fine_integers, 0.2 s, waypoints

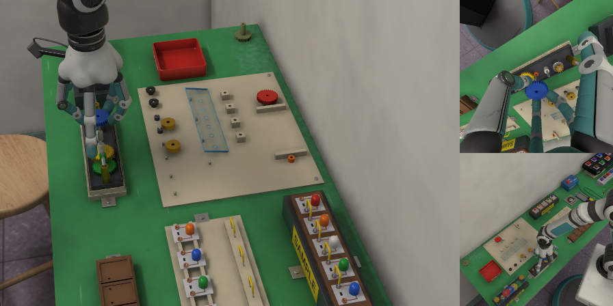R 413 50 101, 0 0 -100, 98 -20 0, 35, tips 0 -25 146, 97 -32 140, 16 21 146, -15 21 147, -97 -32 141. Base. Camera 64 -922 904, 41 63 -66, 85 -53 1
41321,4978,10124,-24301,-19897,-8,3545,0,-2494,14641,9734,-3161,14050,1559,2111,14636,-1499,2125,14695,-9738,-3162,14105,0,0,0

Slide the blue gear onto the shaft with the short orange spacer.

41197,5052,8952,-24311,-19887,-27,2042,0,-2094,14541,9740,-3174,14041,1259,1911,14536,-1300,1711,14550,-9729,-3159,14113,-3,1,0
